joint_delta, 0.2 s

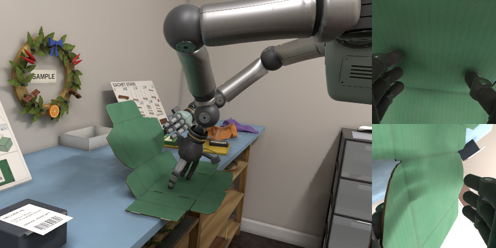R joints 77 40 -121 75 14 34 15, 639 -82 127, 24 90 -37, -77 41 49, 78, tips 0 -50 145, 23 45 147, 0 45 147, -23 45 147. L joints 83 16 -119 99 -54 -31 84, 515 37 25, 35 -5 -93, -6 100 -8, 80, tips 0 50 145, 23 -47 146, 0 -48 147, -23 -48 147. Torso joints 821. Base. Camera 115 974 391, 38 -91 -18, -91 -40 8

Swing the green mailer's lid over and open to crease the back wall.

R517505456508537533394503t500499500i500502500m500502500r500502500 L492500493494514496489499t500498501i500498501m500500500r500500500 B500500500
